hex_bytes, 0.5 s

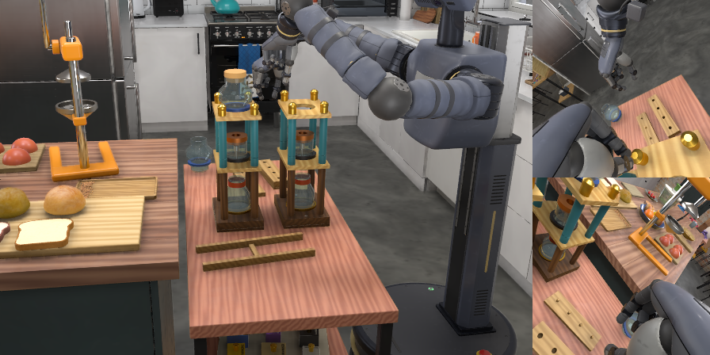R 7 436 1792, 0 100 0, -86 0 -51, 16, tips 15 25 124, 16 69 125, 6 43 74, -10 40 66, -22 39 60. L 49 339 1570, 0 100 -1, 36 -1 -93, 0, tips 14 -39 125, 17 -50 125, 6 -44 74, -10 -40 66, -21 -39 59. Base. Camera 699, 0 36 93, 100 0 0

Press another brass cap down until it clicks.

800800800800800800D4B8008008008008008008008008008008008008008008007F57BA9BA800800800FFF7FC80D804800800800800800800800800800800800800800800800
